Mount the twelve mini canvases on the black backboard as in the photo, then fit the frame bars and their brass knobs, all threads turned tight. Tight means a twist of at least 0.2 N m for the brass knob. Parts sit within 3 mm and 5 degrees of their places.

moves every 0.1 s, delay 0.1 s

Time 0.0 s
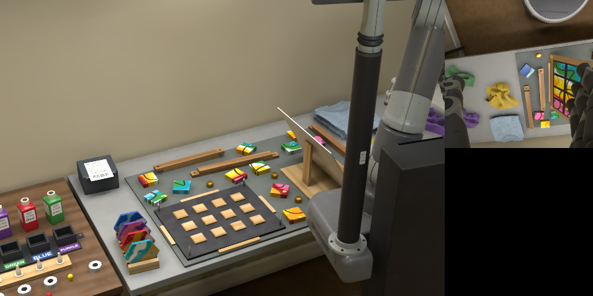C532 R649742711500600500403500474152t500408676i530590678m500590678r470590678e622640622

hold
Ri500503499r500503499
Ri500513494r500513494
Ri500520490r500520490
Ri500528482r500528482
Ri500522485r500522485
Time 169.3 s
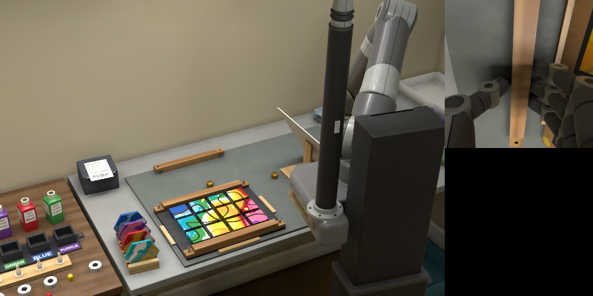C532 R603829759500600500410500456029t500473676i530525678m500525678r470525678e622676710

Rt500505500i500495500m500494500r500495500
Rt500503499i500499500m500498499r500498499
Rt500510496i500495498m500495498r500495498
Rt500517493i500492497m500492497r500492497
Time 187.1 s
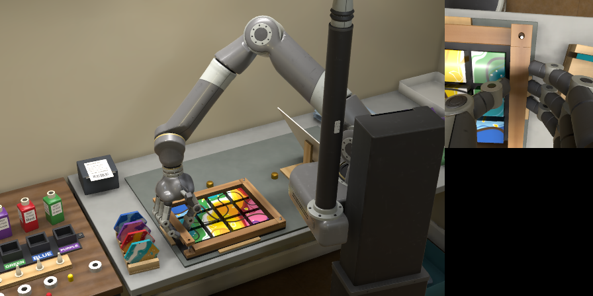C532 R466819660506599487410500456020t500477676i530521678m500520679r470520678e529681688

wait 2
R500501500501501501500
R500502500502501502500
R501502500502500501500
R501502500502500501500
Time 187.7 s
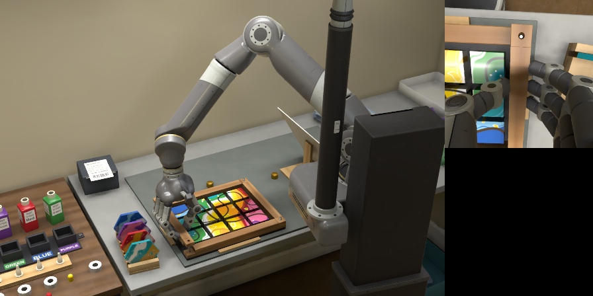C532 R466820660505599488410499457020t500477676i530521678m500520679r470520678e529680687

R500503500
R500504500
R500504500501500500500
R500504500
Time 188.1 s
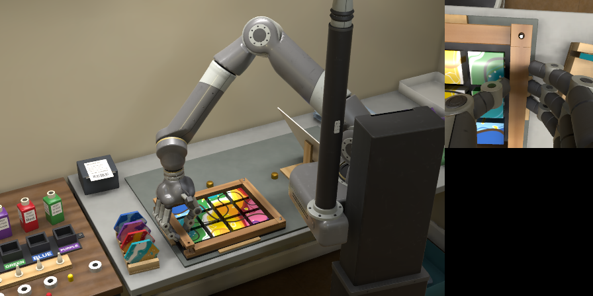C532 R466822660504599490410499457020t500477676i530521678m500520679r470520678e528680686

R500503500
R501503500
hold
hold
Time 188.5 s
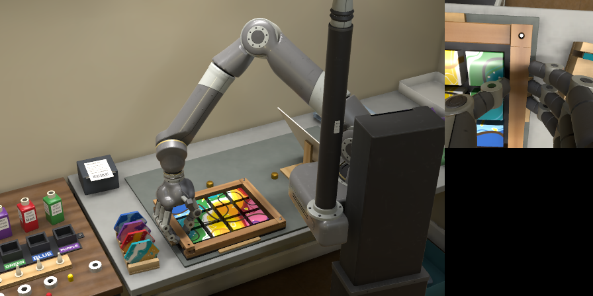C532 R466823660504599491410500457020t500477676i530521678m500521679r470521679e527681686

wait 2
R500499500t500516494i500491497m500489496r500490496
Rt500507498i500496499m500495499r500496499
Rt500499500i500501500m500501500r500501500
R500498500t500498500i500502500m500502500r500502500
R500493500t500497500i500503500m500503500r500503500
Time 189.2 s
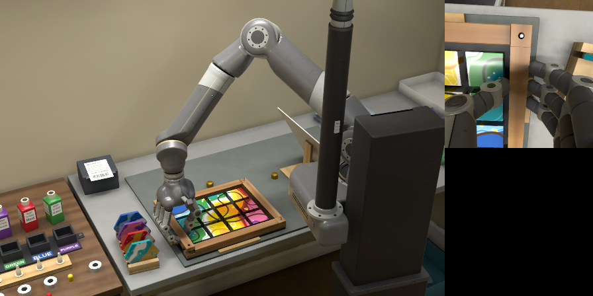C532 R466823660504599491410500457022t500476676i530521678m500521679r470521679e527681686

R501486500t500497500i500504500m500504500r500504500
R501477500t500493500i500507500m500508500r500508500
R500470500t500494500m500507499
R500468500
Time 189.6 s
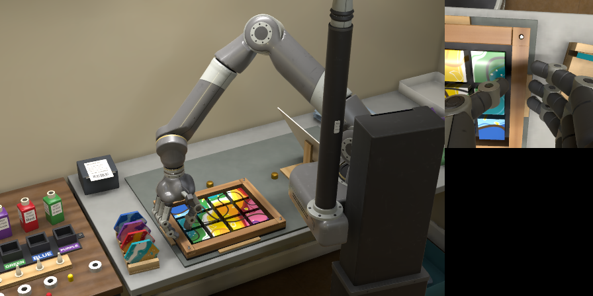C532 R466817660504599491410500457030t500472676i530526678m500526679r470526679e530677685

R500470500i500502500r500502499
R500479500
R500489501
R500495500
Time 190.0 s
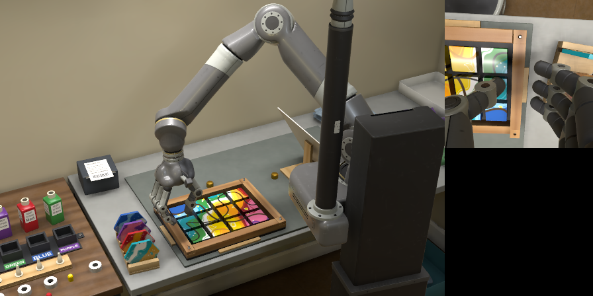C532 R466805660504600491410499457039t500468676i530530678m500530678r470530678e535670683

hold
Rm500499500
hold
B500500501
B496500509
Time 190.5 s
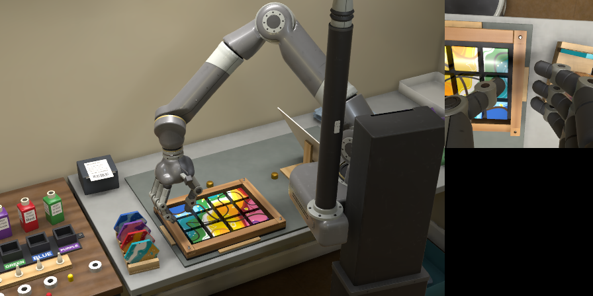C532 R466804660504599491410500457039t500468676i530530678m500530678r470530678e536669683

B489500524
B482499540
B476499553
R500500498 B472499560
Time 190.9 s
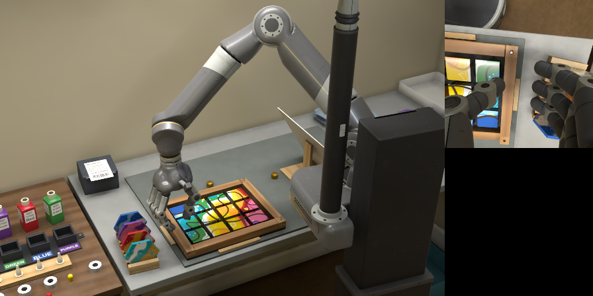C532 R466804651505599490412500452039t500468676i530530678m500530678r470530678e533670675

B470498565
B470498567
B472498562
B476499552
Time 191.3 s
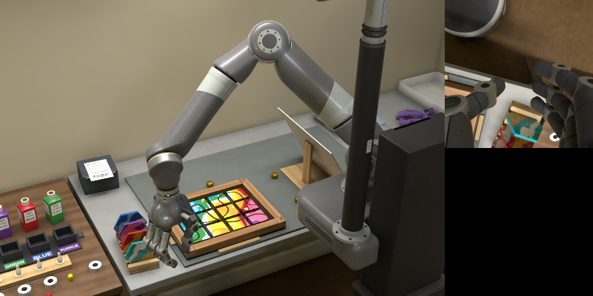C532 R467804607507599492425500434039t500468676i530530678m500530678r470530678e528670648

B481499540
B488499527
B495500512
R500500503
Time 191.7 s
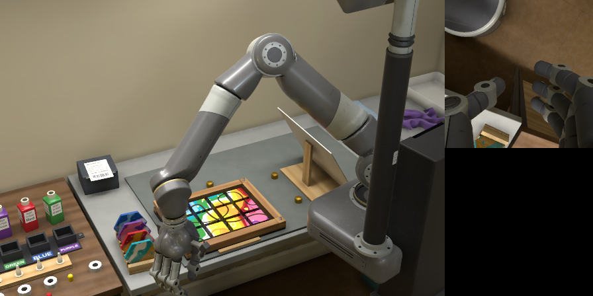C532 R473804584507600493433500425039t500468676i530530678m500530678r470530678e528670631

R500500503
Re499502505
hold
hold
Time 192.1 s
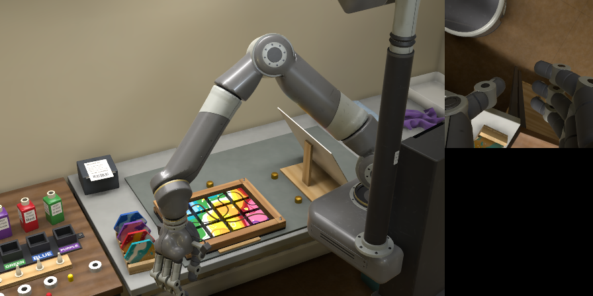C532 R474804582507599493434500425039t500468676i530530678m500530678r470530678e528670632

hold
hold
R501500510t500501500
R502500522i500499500m500499500r500499500
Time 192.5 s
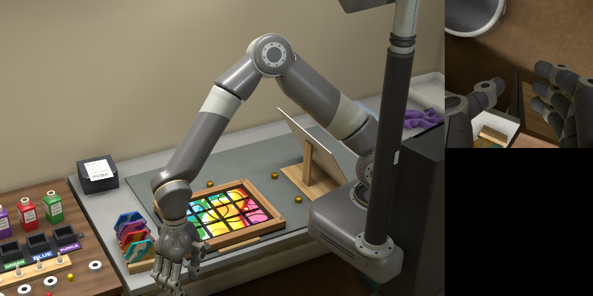C532 R473804582508599493434500425039t500468676i530530678m500530678r470530678e528670632

R503499533500501500500
R504499541500503500500
R505500549500505500500r500499500
R506501557501507500500
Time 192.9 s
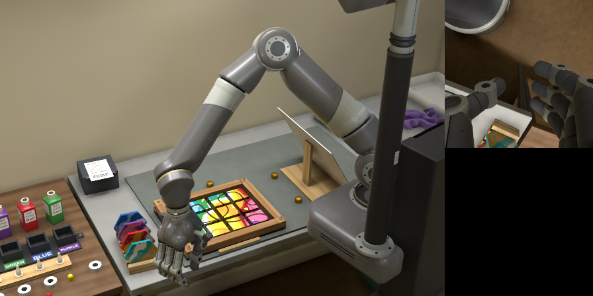C532 R475803596507600493433500426037t500468676i530529678m500529678r470530678e532668639

R506500560501510501500
R506500559501511501500
R506500559501512501500
R505501559501514501500
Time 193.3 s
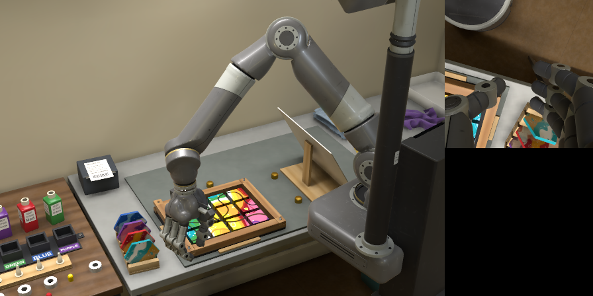C532 R478804622505600493423500436037t500468676i530529678m500529678r470529678e541665649

R506501560502514500500
R506501560502514500500
R506501559502514501500
R506502559502513501500
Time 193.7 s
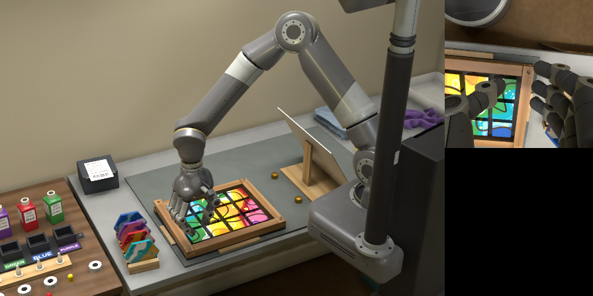C532 R480804645503600494412500452037t500468676i530529678m500529678r470529678e548665658

R505502559502513500500
R505503559502514500500e510510520
R506504559502514500500e509511521
R506503559502513501500e507511518
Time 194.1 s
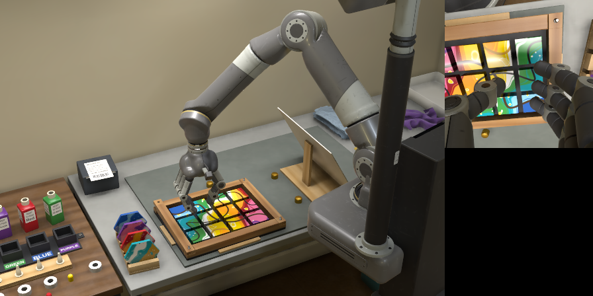C532 R483805675501600496403500474037t500468676i530529678m500529678r470529678e553668666

R506504558502513501500
R505505559502513500500
R505507559502512500500
R505508558502510500500
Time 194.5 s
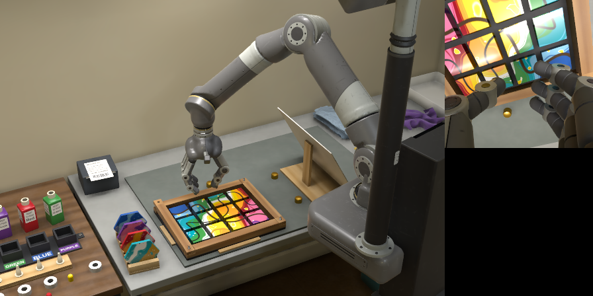C532 R486807702500600498400500495037t500468676i530529678m500529678r470529678e555674674

R506510555501507500500
R505513550501505500500
R504517540501504500500
R502519528
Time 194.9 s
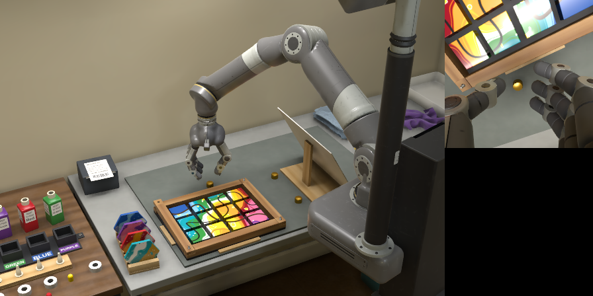C532 R488812727501600499400501507037t500468676i530529678m500529678r470529678e555686683

R501519516
R501516507
R500509501
R500502500501500501500
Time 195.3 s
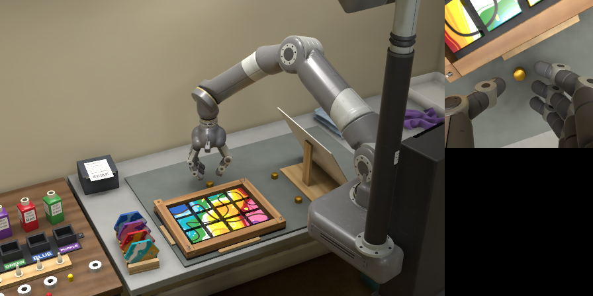C532 R489820735501600499400501509037t500468676i530529678m500529678r470529678e554695687

hold
hold
R499492499
R498483498
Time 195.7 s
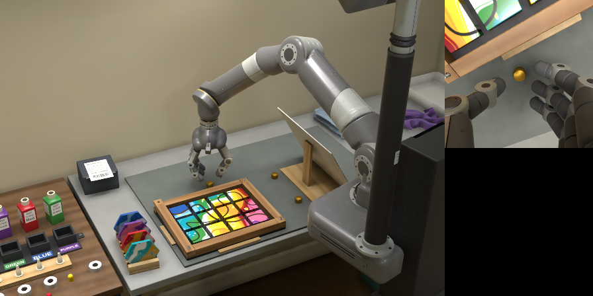C532 R489821735500600500400500509037t500468676i530529678m500529678r470529678e554695687

R495476493500501500500
R490475485500503500500
R481481472500509500500
R473490461500516499500
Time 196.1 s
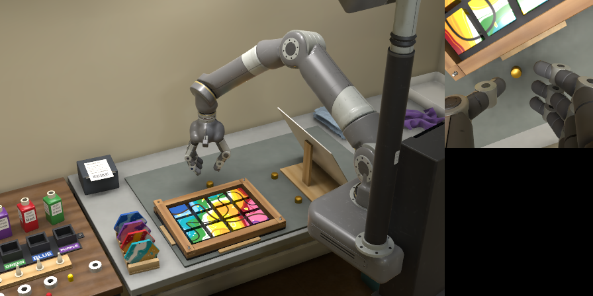C532 R486811732499600500401499511037t500468676i530529678m500529678r470529678e554688684

R468496455500521499500e479492479
R467498452500525500500
R468499453500526500500
R468499453500526500500
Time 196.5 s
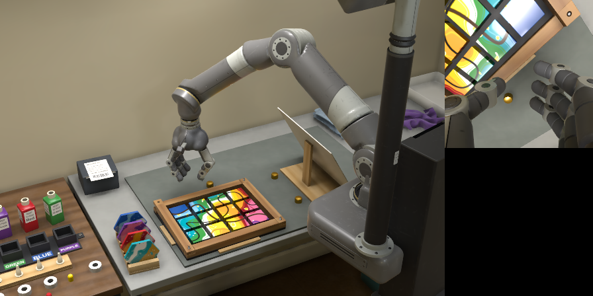C532 R475808716500600500407500536037t500468676i530529678m500529678r470529678e545684674

R468500455500524500500
R471502459500520500500
R477506466500514500500
R482509474500507501500
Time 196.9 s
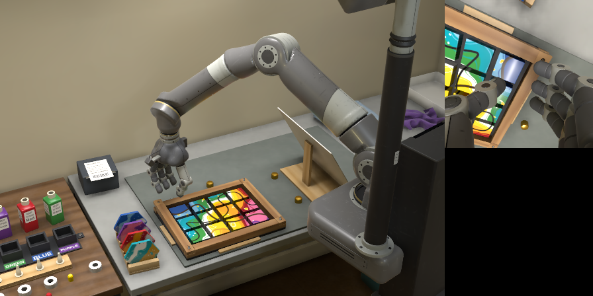C532 R460808695500600501427500568037t500468676i530529678m500529678r470529678e534683663

R489512486500503501500
R497513495
R500509499
hold
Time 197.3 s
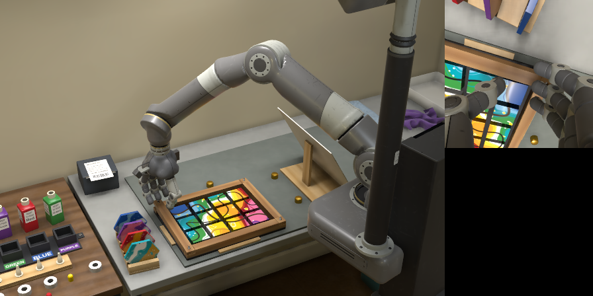C532 R454814686500600501435500576037t500468676i530529678m500529678r470529678e529686659

hold
hold
hold
R500502500
R501505500
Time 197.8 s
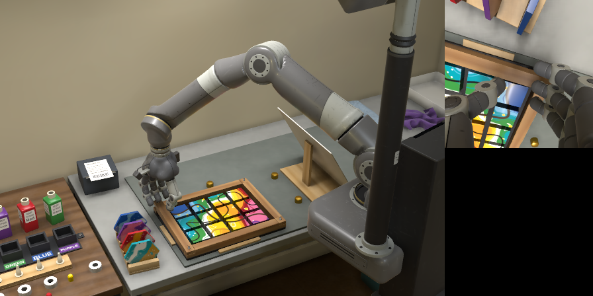C532 R454814686500600500435500576037t500468676i530529678m500529678r470529678e529687660

R501506500
R501506500499500500500
R500505500
R500505500
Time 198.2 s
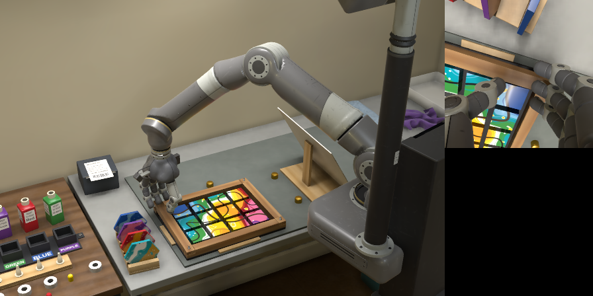C532 R454816686500600500435500576037t500468676i530529678m500529678r470529678e529688660

R499505499
R499505499
R499504499
R501502499
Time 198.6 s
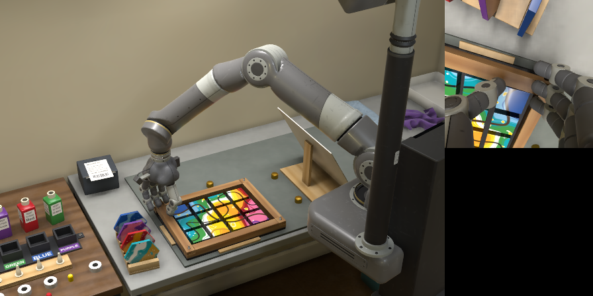C532 R454819685500600500435500576037t500468676i530529678m500529678r470529678e528690660

R502500500
R503500502
R502500502
R499500502
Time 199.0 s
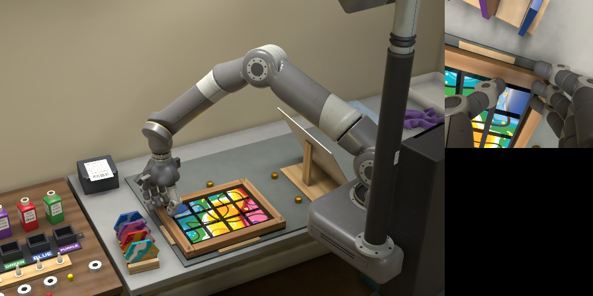C532 R454820685500600500435500576037t500468676i530529678m500529678r470529678e528690661

R498500501
R498500500
R498500498
R500500497
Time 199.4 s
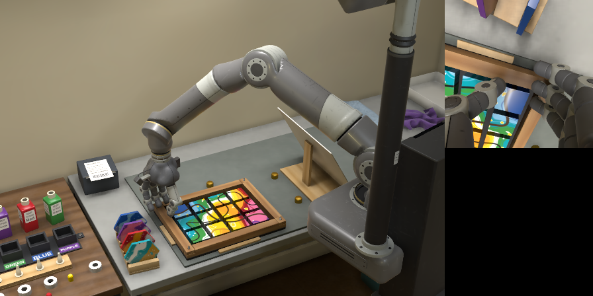C532 R454820686500600500435500576037t500468676i530529678m500529678r470529678e528690661

hold
R502500500
R503501501
R502501503
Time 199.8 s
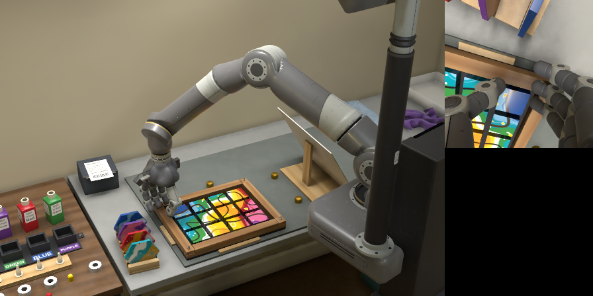C532 R454820685500600500435500576037t500468676i530529678m500529678r470529678e528690660

R500500503
R498500501
R497500499
R498500498
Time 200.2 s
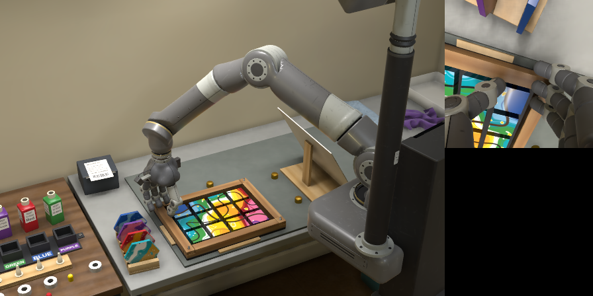C532 R454820686500600500435500576037t500468676i530529678m500529678r470529678e528690661

R500500498
R501501500
R501502501
R501503501
